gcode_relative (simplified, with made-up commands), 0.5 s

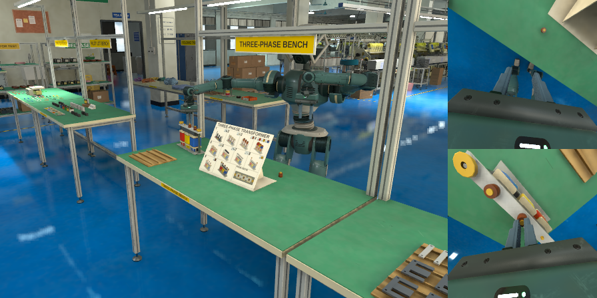R 341 -676 988, 1 0 -100, 52 -85 0, 9. L 420 125 1125, 0 0 -100, 0 -100 0, 43. Base. Camera 2178 600 1506, -83 -46 -30, -48 88 0

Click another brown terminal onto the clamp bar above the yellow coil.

T1 G91 G1 X1.0 Y-2.1 Z8.3 A0.0 B-0.1 C-0.4 S1.1
